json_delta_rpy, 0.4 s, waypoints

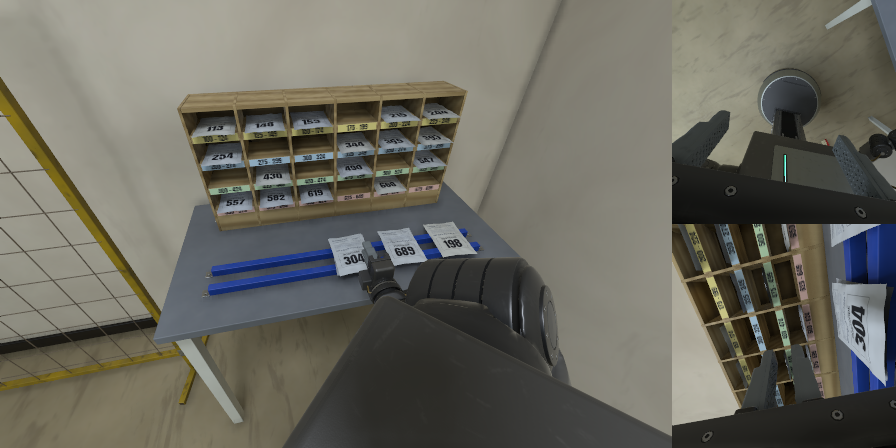R 313 -542 903, 72 -70 0, 0 0 -100, 17. L 299 119 1289, 0 0 -100, 0 -100 0, 110. Base. Head -57 39. Camera 97 -71 1401, 43 -65 -63, -83 -55 0

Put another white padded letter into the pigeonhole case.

{"right": {"position": {"x": -5.8, "y": 10.5, "z": -6.1}, "rotation": {"roll": -0.1, "pitch": -0.1, "yaw": 0.2}}, "left": {"position": {"x": 0.4, "y": -0.5, "z": -0.1}}, "base": {"forward": 0.0, "left": -0.2, "turn_left": 0.0}}
